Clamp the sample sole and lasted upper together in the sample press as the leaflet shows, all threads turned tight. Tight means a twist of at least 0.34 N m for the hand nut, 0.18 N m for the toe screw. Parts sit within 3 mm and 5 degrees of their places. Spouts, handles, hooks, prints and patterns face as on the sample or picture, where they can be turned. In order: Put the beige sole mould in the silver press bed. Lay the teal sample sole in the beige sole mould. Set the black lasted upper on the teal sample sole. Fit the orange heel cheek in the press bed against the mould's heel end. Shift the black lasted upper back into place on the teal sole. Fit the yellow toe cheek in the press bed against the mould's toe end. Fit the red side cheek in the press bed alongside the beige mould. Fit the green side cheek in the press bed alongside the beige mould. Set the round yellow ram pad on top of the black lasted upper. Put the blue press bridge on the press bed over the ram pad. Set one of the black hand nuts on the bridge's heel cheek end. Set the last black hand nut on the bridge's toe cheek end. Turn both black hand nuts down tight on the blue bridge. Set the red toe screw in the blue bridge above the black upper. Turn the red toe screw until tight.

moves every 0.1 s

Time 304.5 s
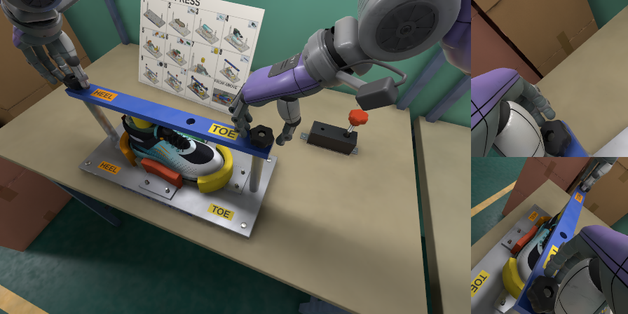C554 R507572314500600500406500534049t515515624i521578626m504578625r487579622e600514281 L411571353500600500586500449049t515485624i522421626m504422626r488421622e389515277 E500554

hold
hold
Rt500505500i500495500m500496500r500495500 L499500499t500495500i499505499m500505499r500505500
R500501499500502499500t500510500i500489500m500490500r500490500 L499500499500502500500t500490500i499511499m500511499r500510500
R500500499500508500500t500512500i500487500m500488500r500488500 L499500500500512500500t500488500i500512500m500512500r500512500
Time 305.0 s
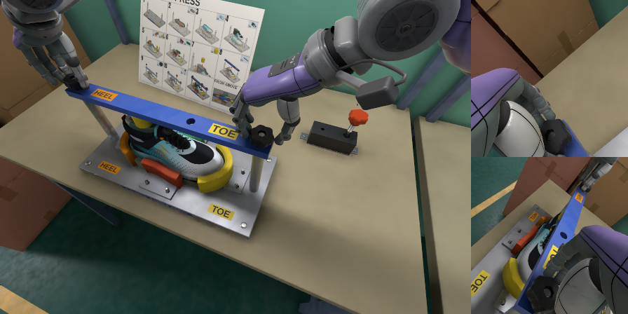C554 R507572313500600500406500535040t515519624i521573626m504574625r487574622e600514282 L411571352500600500586500449040t515481624i521426625m504427625r488426622e389515277 E500554

R500500499500515500500t500510500i500497500m500495500r500495500e499492498 L500500500500524500500t500493500i500507500m500503500r500505500
R500500500500523500500t501506499i500494498r500494500 L500500500500536500500t501485497i500506499m500500499
R500500500500529499500t504522494i499485495m501494497 L500501500500545500500t502470490i499514495m500504497e478508469
R501500501500532500500t508537486i499476492m501488495 L500501500500549500500t502469489i499516495m500507497
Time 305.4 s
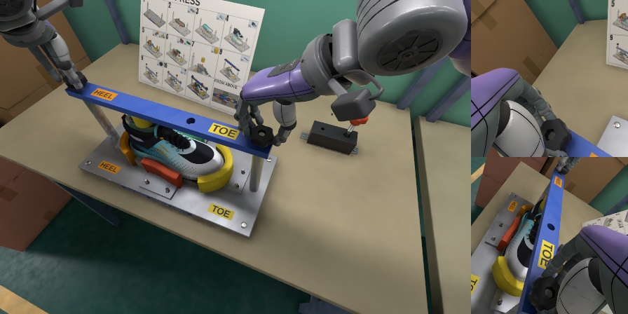C554 R507572313501600500420501559034t509522624i522571626m504571626r487565622e599511282 L411571352500600499554500416034t516477624i521428625m504429625r487431622e382518269 E500554

R501500501500533500500t512541483i498474491m500485495 L499500501500550499500t503467488i500520494m500508497
R502500502500533500500m500484494 L499500501500549499500t503465486i500523493m501510497
R502500503500533500500t518538484e481492514 L500500501500547499500t503463485i499524493
R504499504500533499500t523538484m499482494 L500500501500547500500t503460483i499528491m501514496r500502500
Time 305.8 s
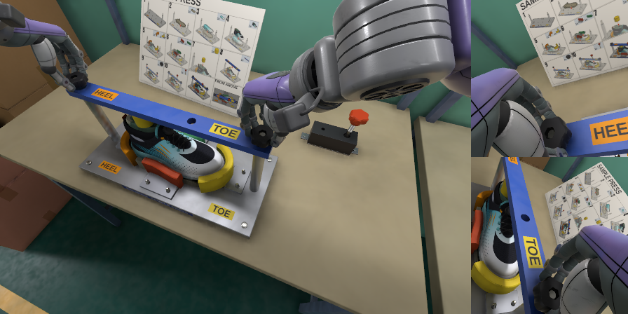C554 R507572313499600500451500587029t499526622i525567625m506573626r487565622e594509286 L411572352500600499489499401032t517475624i521427625m504429625r487431622e377522260 E500554

R505499504500533499500t527535486i495480493r501496498 L501500501500547499500t502460483r500504500
R506499503500534499500t532533488i495483494m498482494r501494498e471487515 L501500501500547499500e506502514
R507499503500536498500t534530490i495486495m499483494 L501500501500547500500
R507499501500533498500t533527492i495486495m499486495r500498500 L502499500500544500500
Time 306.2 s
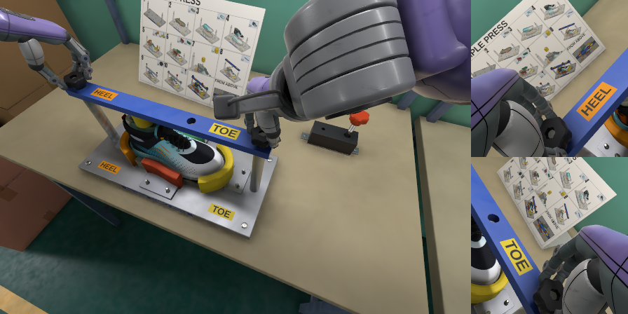C554 R506572313498600500489499599024t493528620i525563624m505572625r488563621e583504292 L410571352499600500430500428032t516476624i523428625m504430625r488435622e379522264 E500554

R507498501499529498500t534522495i495489496m499487496 L502499500500537499500
R508498500499521498500t524515499i496494498m499492498r500499500 L502499500499524500500
R509498499499514497500t525511501i496497499m499493499 L502499499499511500500
Rt526508502i496499499m499494498
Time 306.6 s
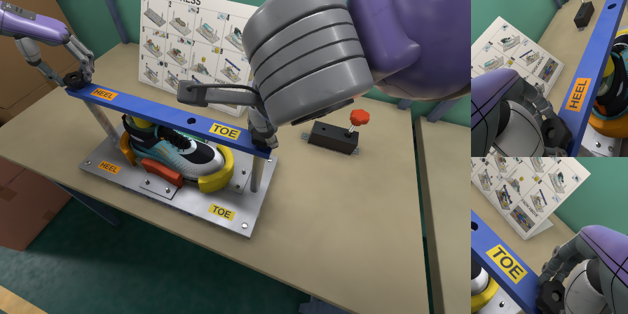C554 R506572313498600501511499599020t488531618i525560624m506571625r487565622e577504295 L411571352500600500409500458032t516476624i523428625m504430625r488435622e384524272 E500554

Rt527505503i496500499m498495498 L502499499t503461483
Rt527503504i496501500m498495499 Lt502468488i497523493m500512496
Rt527505503i496500500m498494499 Lt502471490i497521494m500511497
Rt527510501i496497499m499493498 L503499499t502470490
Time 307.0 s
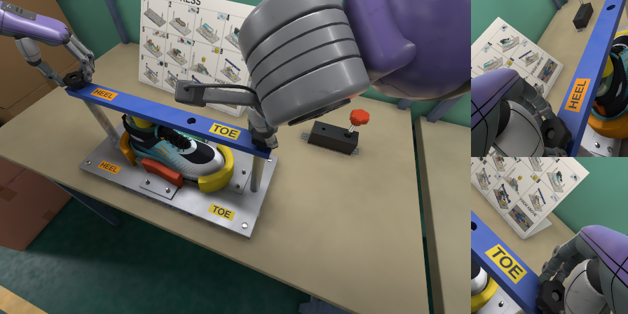C554 R506572313498600501512499599021t488531618i525561624m505572626r487565622e577503295 L411571352501600500409500458032t516476624i521428625m504430625r488435622e384524272 E500554

L504499499t503465487i499525493m501512496
Rt527509502i496498499 Lt502467488i500524493
Rt527508502 Lt502470490i500521494m501510497
Lt502466487i499523493m501511496
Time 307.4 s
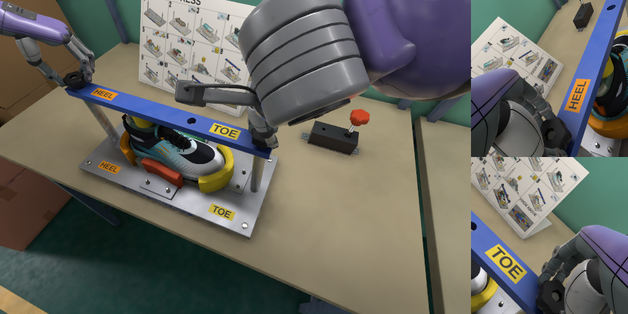C554 R506572313498600501512499599020t488531618i525561624m505572625r487565622e577504295 L411571352500600500409500458032t516477624i521428625m504430625r488435622e384524272 E500554

Lt503462485i499525492m501512496
Rt519505503i497499500m499495499r500498499 Lt502471490i499519495m500509497
Rt506501501i499500500m500499500r500499500 Lt501491498i500506499m500503499
Rt500499500i500501500m500501500r500501500 Lt500501500i500499500m500499500r500499500
Rt501498500i500502500m500501500r500501500 Lt500501500i500499500m500498500r500498500
Rt501497501i499502500m500501500r500502500 Lt500501500i500498500m500498500r500497500
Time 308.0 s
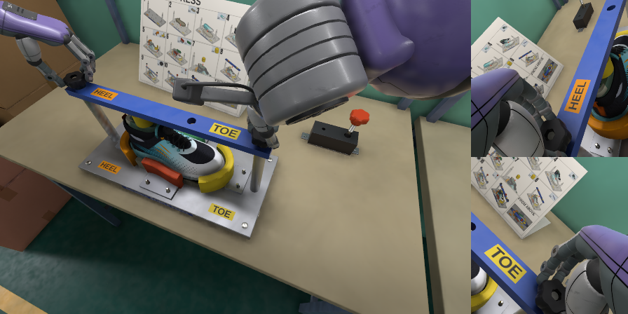C554 R506571313499600501514499599023t487530618i527562624m506575626r487567622e576503295 L411571352501600500409500458037t515479624i521427626m504429625r487434622e384524272 E500554

Rt500497500i499503499m500501499r500502500 Lt500501500i500498500m500497500r500497500
Rt505491502i498508500m499505499r500507500 Lt501507500i500494500m501494500r500492500
Rt514487504i496516500m498510499r500511499 Lt501508500m500493500r500489500
Rt519489505i495518501 Lt500505500i500497500m500496500
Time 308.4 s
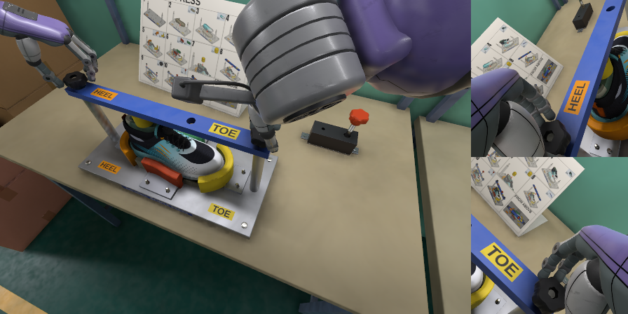C554 R507571313500600501516499599039t494521620i527570624m505581625r487574622e575503295 L411571352500600499409500458048t516485624i521421626m504423625r487426622e384524272 E500554

Rt516494503i492515500m499502500 Lt499501500
Rt512498502i496504500m500497500 L499500500500497500500t499499500i500501500
Rt508500501i499497500m500495500 L499500500500486500500t500498500
Rt505500501m500495500 L500499500500473501500
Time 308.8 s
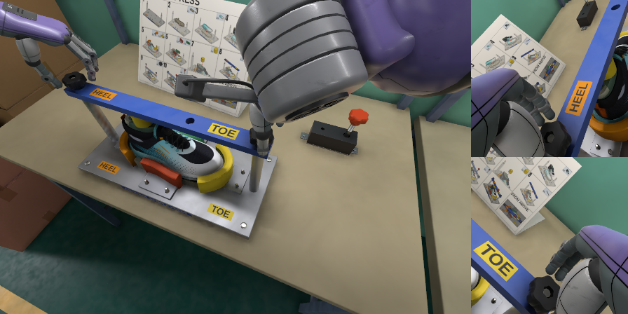C554 R508571313501600500517500599051t512515624i520581625m504582625r487579621e576503295 L411571352500600499413500451049t515486624i521421626m504421625r487421622e383524270 E500554

L500499499500462501500e485493474
L500499500501455500500
Rt501500500 L500500500501452500500
L501501500500453499500
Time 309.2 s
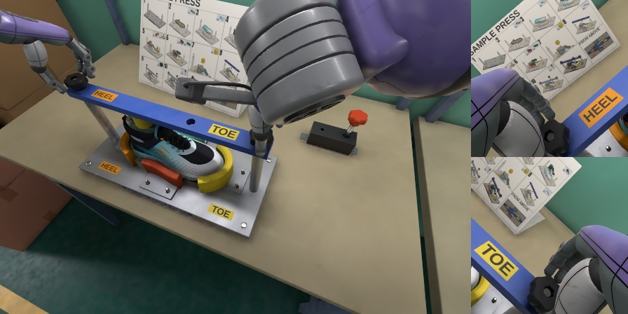C554 R507572313501600500517500598048t514515624i521579625m504578625r487579621e575503296 L411572352499600499455499411048t515485624i521422626m504421625r487421622e377522261 E500554

L501499500500454499500
L500499500500452500500e504491505
L500500501500450501500
L500499501501448501500
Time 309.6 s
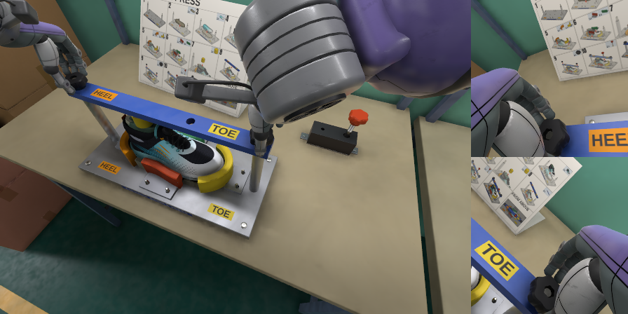C554 R507572313501600500517500598048t515515624i521579625m504578625r487579621e575503295 L411571352500600499519499402048t515485624i521422626m504421625r487421622e378519262 E500554

L500499501501446500500e520487531
L500500501500445500500
L499500501499448501500
L500501500499457501500e527493532
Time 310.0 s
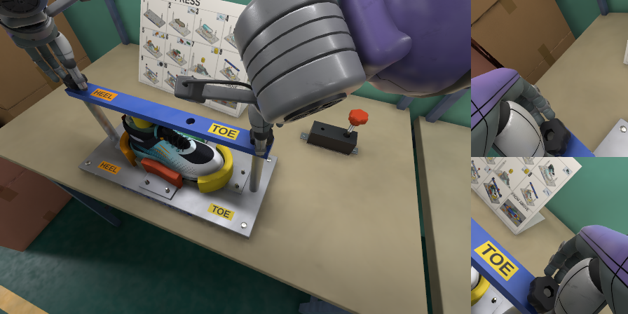C554 R507572313501600500517500598048t515515624i521579625m504578625r487579621e575503295 L411571352500600500580500440048t515485624i521422626m504421625r487421622e387515275 E500554

L500500500499468501500
L500500499500482500500
L500500499
hold
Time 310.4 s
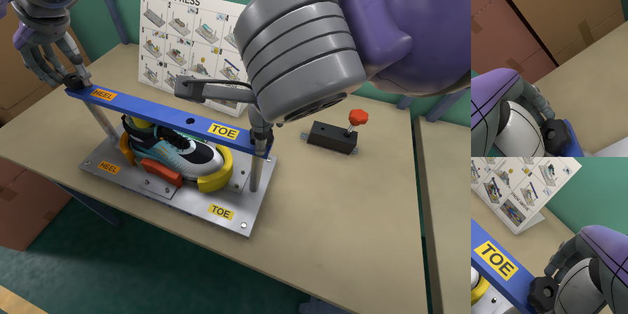C554 R507572313501600500517500599048t515515624i521579625m504578625r487579621e575503295 L411571352500600500594500466048t515485624i521422626m504421625r487421622e393514281 E500554

hold
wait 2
L499501501
L498501501
hold
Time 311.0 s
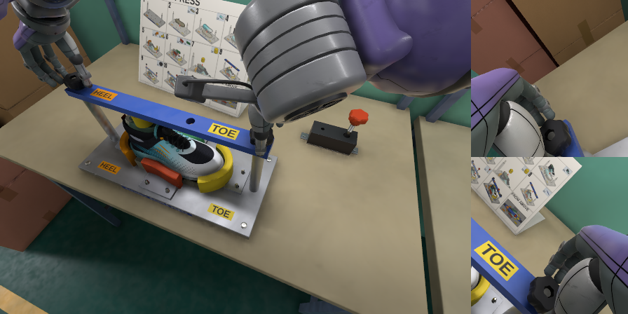C554 R507572313501600500517500598048t515515624i521579625m504578625r487579621e575503295 L411571352500600500594500466048t515485624i521422626m504421625r487421622e393514281 E500554

hold
hold
Lt500497500i500504500m500503500r500504500
L501500501499502500500t500491500i500510500m500509500r500509500
L501501501499511500500t500488500i500513500m500512500r500512500
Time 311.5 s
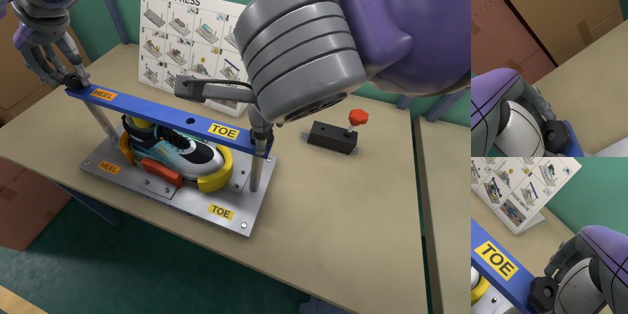C554 R507572313501600500517500598048t515515624i521579625m504578625r487579621e575503295 L411571353500600499593500464038t515480625i521428626m504427625r487428622e393514281 E500554

L500501500500522500500t500489500i500506500m500511500r500506500
L499500499500534500500t500494498i500506498m500501499r500505500e479503476
L500501500500543500500t502477493i500515495m500504497
L500501500500547499500t503462485i499523492m501509496
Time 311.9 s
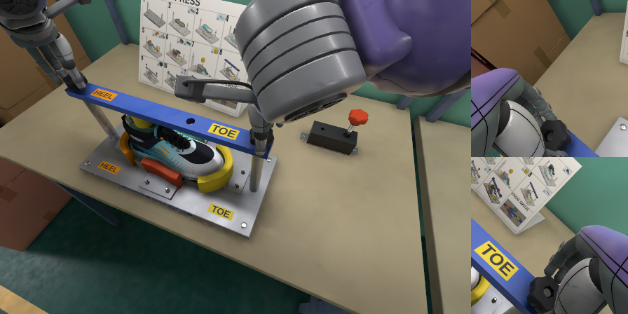C554 R507572313501600500517500599048t515515624i521579625m504578625r487579621e575503295 L411572352499600499564500424033t517478624i521430625m504430625r487434622e386515273 E500554

L500500500500548499500t503458482i499526491m501511496e478510468
L500500500500547499500t502458482i499527491m501511496r500501500
L501499501501547499500t499459483
L501499501501540499500
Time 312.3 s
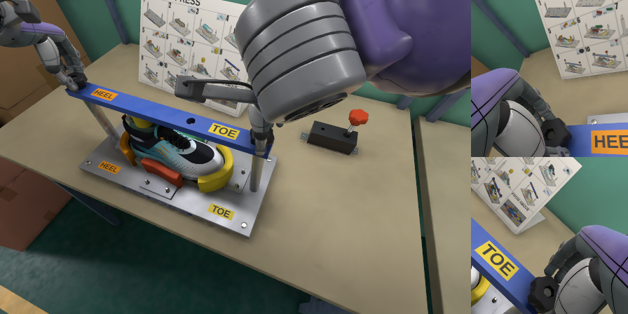C554 R508572313501600500517500599048t515515624i521579625m504578625r487579621e576503295 L411572352500600499506499400032t520476624i520429626m503431624r487435622e378520262 E500554

L501499501501532500500i500528490
L502499501501519500500e499500497
L502499501500508500500t493461483m501509497
Lt490461483
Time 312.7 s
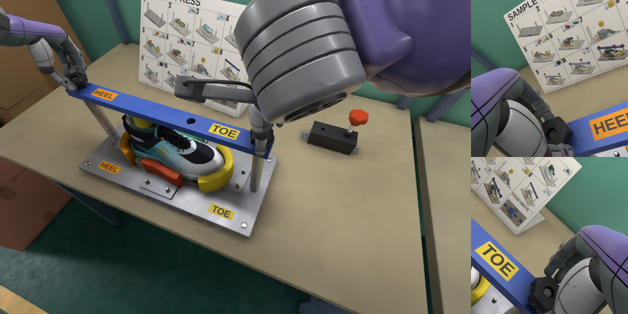C554 R508572313501600500517500599048t515515624i521579625m504578625r487579621e576503295 L410572352500600500485500401030t524476624i519429625m503433624r487435622e377521260 E500554

hold
Lt488463484i501528491m502508497
hold
L503499501500504500500t487463484i501527491
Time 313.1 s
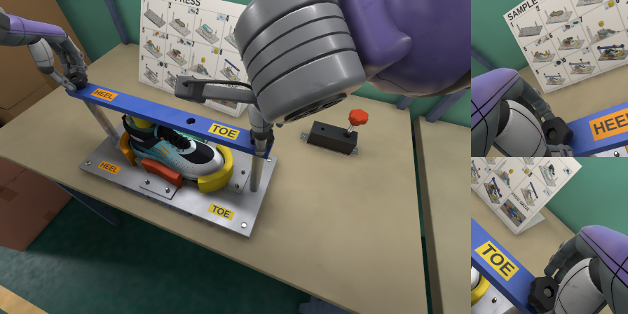C554 R508572313501600500517500598048t515515624i521579625m504578625r487579621e576503295 L410572352500600500485500401031t523476624i520429626m503432624r487435622e377521260 E500554

L503499500500515500500t486463484
L503500500500527500500t486464485m502508497
L503500500499537500500t485464485i500527491
L503499500499544500500
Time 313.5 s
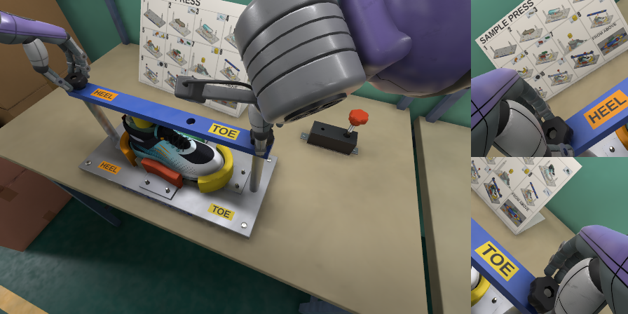C554 R508572313501600500517500599048t515515624i521579625m504578625r487579621e576503295 L410572353500600499451499413030t525475624i519428626m503433624r487435622e378522261 E500554

L504499500500545500500
L504499499500541500500t481467486i502525493m502506498
L505499497500530500500
Lt475471488i504524493m502504498
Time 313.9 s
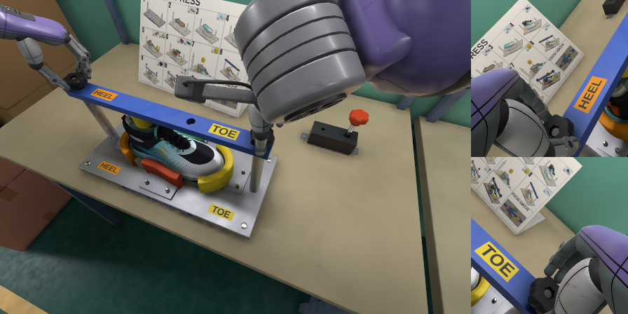C554 R508572313501600500517500598048t515515624i521579625m504578625r487579621e576503295 L410572353500600501420501440026t535472623i517428626m503435624r487435622e381524267 E500554

Lt473474490i504524493
L506499496498506500500t473476491i504523494m502502499
Lt473477492i504522494
hold
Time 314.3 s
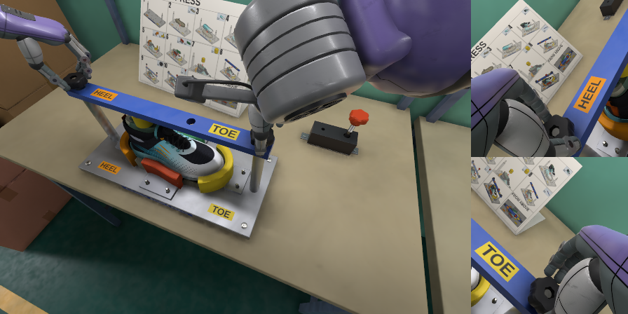C554 R508572313501600500517500599048t515515624i521579625m504578625r487579621e576503295 L410572353500600501419501441026t535472623i517428626m503435624r487435622e381524268 E500554

Rt500498500i500501500m500502500r500501500 Lt479479493i504521494m501501499
R501496499t500493500i500507500m500507500r500507500 Lt493491499i502509499
R501490499t500487500i500512500m500513500r500512500 Lt499500500i500499500m500499500
R501479499t500486500i500514500m500514500r500514500 Lt498501500r500499500
R502470500 Lt497502500i501497500m500497500r500498500
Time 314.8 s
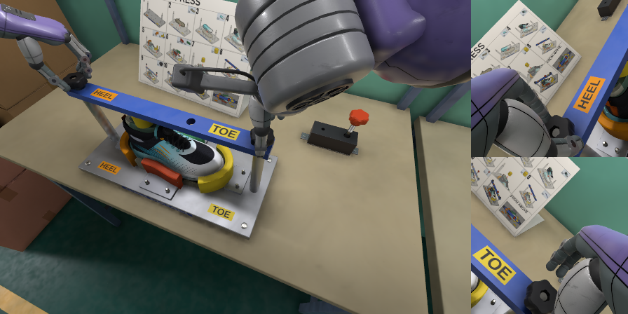C554 R508568313501600500517500598072t515504625i521591625m504590625r487591621e576501294 L410572353500600501418500442027t537474622i516427626m503435624r487435622e382524268 E500554

R513474507503501500500 Lt498502500i501497500m500497500r500497500
R529486517506503499500e527496483 Lt499503500i500496500m500495500r500495500
R541501523508504499500 L502496498t491510502i501492500m501489501r500488500
R546509526508504499500 L501490499t487513502i503491500m501483501r500488500
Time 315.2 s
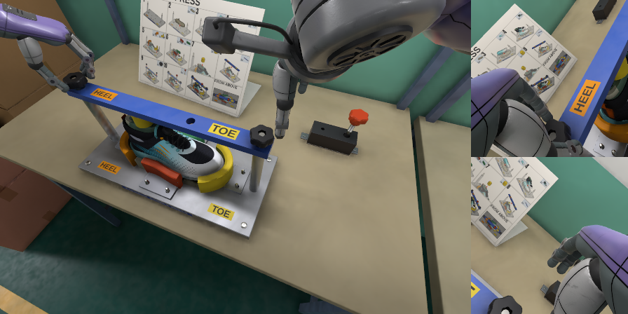C554 R517561319502600507521493598081t515499624i521595625m504595625r487595621e586499288 L411571353500600500417500445038t533478623i517422626m503428624r487428622e382524269 E500554

R547515525507504498500 L500478498t486510502i503495500m501489501r500489500
R548516525506505498500e534520479 L500467497500499500500t489505500i503500500m500496500
R546515524504505499500e530518478 L502465483502496497500t493502500m500501500
R547514525502505500500e529519476 L504471464505492493500t496500500
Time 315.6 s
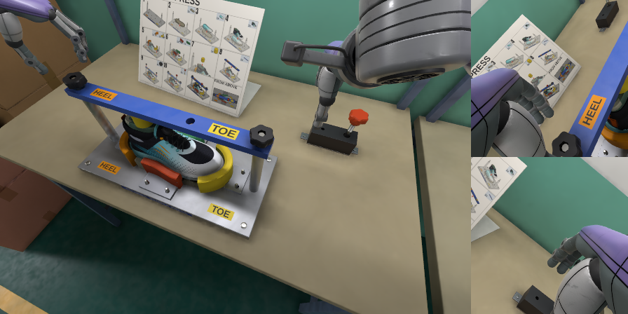C554 R536567330504599515526485595081t515499624i521595625m504595625r487595621e600508279 L411560350501600501418502443055t518488625i521418626m504418625r487418622e380521266 E500554

R548515525499504500500e524518477 L505479448507489491500t498500500
R548515526497504501500e521516478 L507484442508488490500
R546514527495505502500e515511483 L509486442507488491500
R547515528493505503500e511510487 L509488441507487491500t499500500
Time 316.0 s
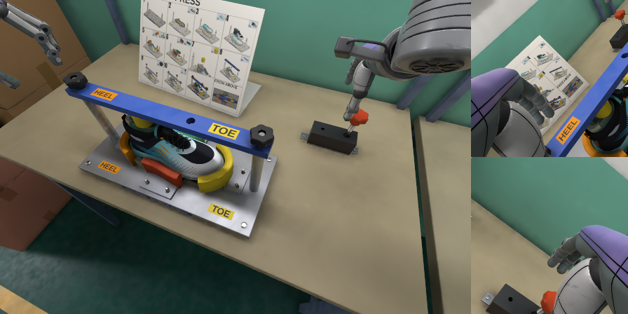C554 R555573341503599510532489594081t515499624i521595625m504595625r487595621e609514271 L414552329512598513429518432055t516488625i521418626m504418625r487418622e371527240 E500554

R544518526493504503500e506508493 L509488442507488492500
R538522522493503503500e504509497 L508488444507488493500
R524523514495502502500 L506492457505491494500
R511520507 L504494471504494496500
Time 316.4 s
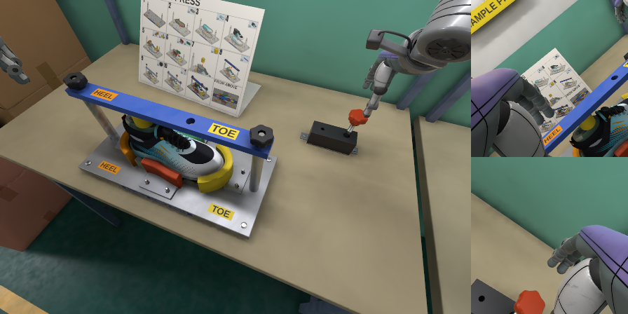C554 R570582349499600500537500593081t515499624i521595625m504595625r487595621e610518270 L418547308518595526444531424055t515488625i521418626m504418625r487418622e371536214 E500554

R502513502 L502497484502497498500
hold
hold
hold
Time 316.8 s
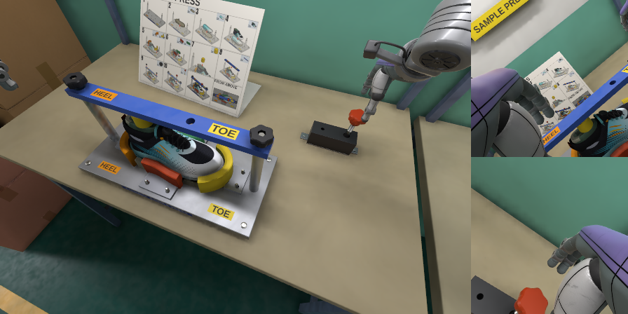C554 R571585350499600500537500593081t515499624i521595625m504595625r487595621e610519270 L419546304519594528446534423055t515488625i521418626m504418625r487418622e373538209 E500554

hold
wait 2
R499499500
hold
hold
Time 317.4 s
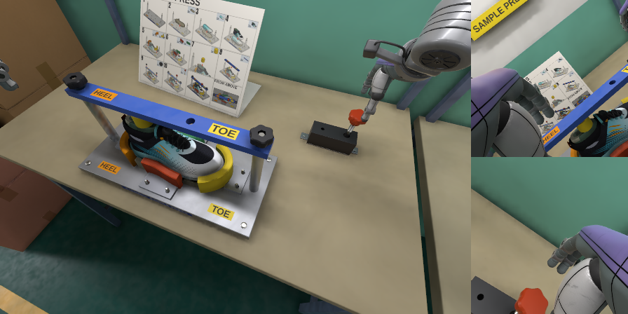C554 R571585350499600500537500593081t515499624i521595625m504595625r487595621e610519270 L418547304519594528446534423055t515488625i521418626m504418625r487418622e373538209 E500554

hold
R500506501500501499500t500504500i500494500m500496500r500495500
R500512501t500509500i500489500m500490500r500490500
R500519501t500512500i500486500m500488500r500487500
R500521500t500512500i500487500m500488500r500487500
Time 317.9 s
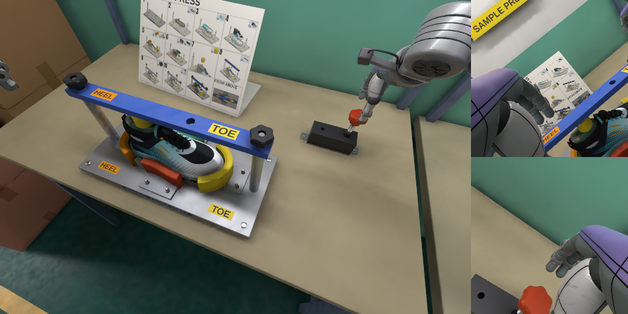C554 R571589350500600500538500593063t515507624i521584625m504586625r487586621e610521271 L418547304519594528446534423055t515488625i521418626m504418625r487418622e373538209 E500554

R500519500t500511500i500487500m500488500r500488500
R500514500t500510500i500488500m500488500r500488500
Rt500509500i500489500m500488500r500488500
R500503500t501502500i500499500m500501500r500496500
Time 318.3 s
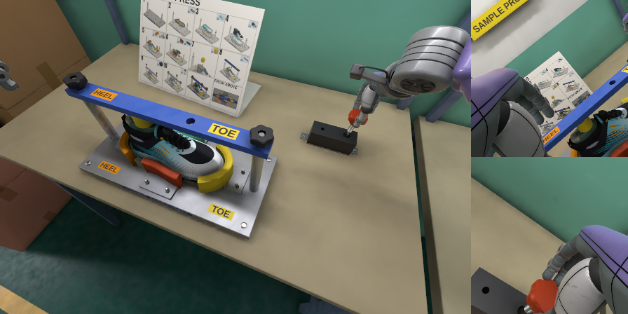C554 R571594350500600500538500593040t515516625i521571625m504572625r487570621e609523272 L418547304519594528446534423055t515488625i521418626m504418625r487418622e373538209 E500554

Rt501514498i499495499m500501499
Rt502525494i499490497m500498498 L501500500
Rt502527493i499485496m500494498
Rt503527493i500481496m500489498r500499500
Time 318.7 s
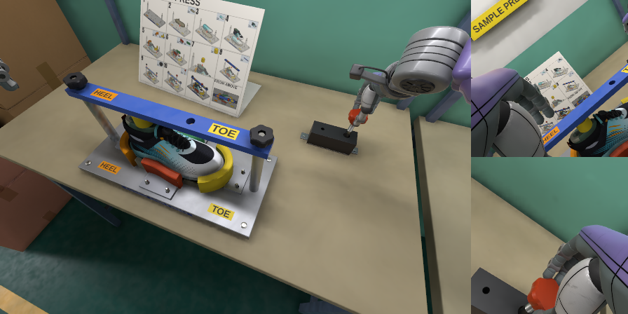C554 R571594350500600500538500593038t515520624i521573625m504574625r487570621e609523273 L419547304519594528446534423055t515488625i521418626m504418625r487418622e373538209 E500554

Ri499480495r500496500
Ri499480495
hold
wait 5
R501498499
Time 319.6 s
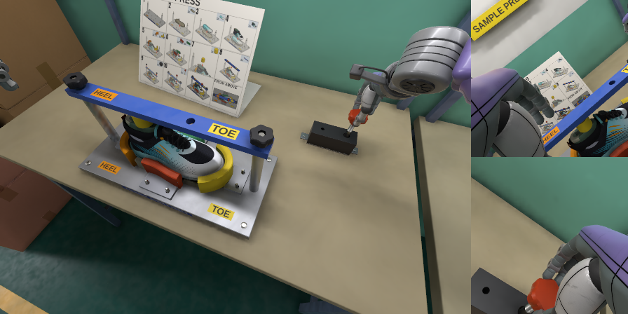C554 R571594350500600500538499593038t515520624i521572625m503573625r487566621e609523273 L419547304519594528446534423055t515488625i521418626m504418625r487418622e373538209 E500554

R501494499e501494498
R500486500
R499479500
R500472500
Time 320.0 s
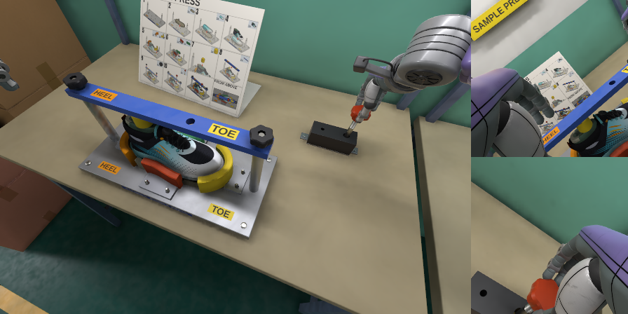C554 R571590350500600500538500593038t515519624i521572625m503573625r487566621e609521272 L419547304519594528446534423055t515488625i521418626m504418625r487418622e373538209 E500554

R500468500
R500473500
R500482500
R500492500
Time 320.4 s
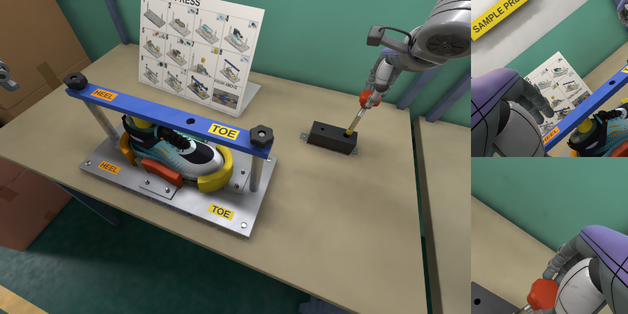C554 R571580350500600500538500593038t515519624i521572625m503573625r487566621e610518270 L419547304519594528446534423055t515488625i521418626m504418625r487418622e373538209 E500554

hold
hold
hold
R493497498500498500500
R485493496500495500500t501527493e496492503
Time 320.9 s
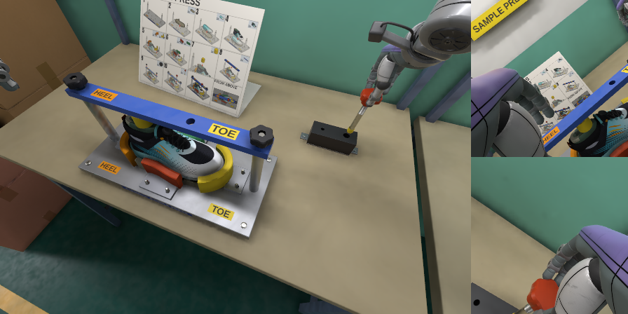C554 R570578350500600500537500593038t515519624i521572625m503573625r487566621e610518270 L419547304519594528446534423055t515488625i521418626m504418625r487418622e373538209 E500554

R471487493500491500500
R460482491500487500500
R451479489500485500500
R449478488500484500500
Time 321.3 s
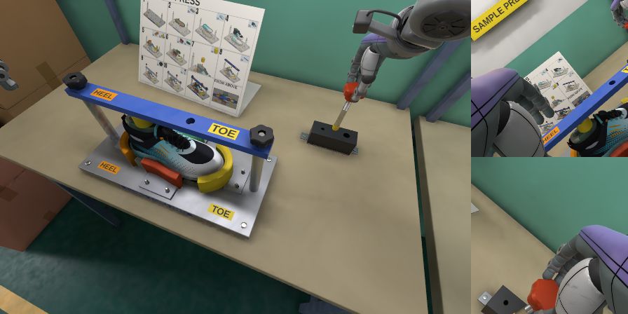C554 R555572346500600500521500598038t514519624i521572625m503573626r487566621e607513273 L419546304519594528446534423055t515488625i521418626m504418625r487418622e373538209 E500554

R448478487500484500500e486485513
R448477487500483500500e483483514
R449478488500484500500e482482514
R448477488500484501500e479483515
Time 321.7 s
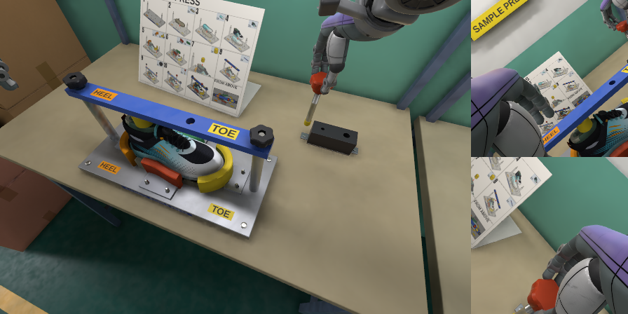C554 R534563341501600501498499600038t514519624i521572625m503573626r487566621e600506279 L419546304519594528446534423055t515488625i521418626m504418625r487418622e373538209 E500554

R449478488500484501500e477484515
R448477487500483501500e475482514
R447477487500483500500
R447477488500484500500t504527493m501490497
